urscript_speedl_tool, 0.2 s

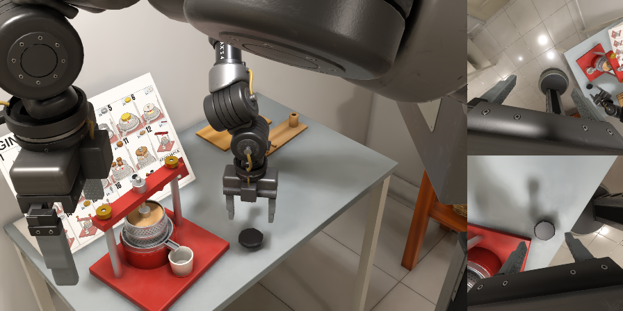R 18 815 846, 0 100 0, 99 0 -14, 76. L -168 390 390, 0 100 0, 1 0 100, 110. Base. Camera 909, -2 61 79, 100 2 0

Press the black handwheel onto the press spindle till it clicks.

speedl(in_tool([0.000, 0.002, 0.075, 0.00, 0.00, -0.06]), a=5) # right
rq_move(79) # right
speedl(in_tool([0.000, 0.000, 0.000, 0.00, 0.00, 0.00]), a=5) # left
rq_move(0) # left
set_base([0.000, 0.000, 0.00])
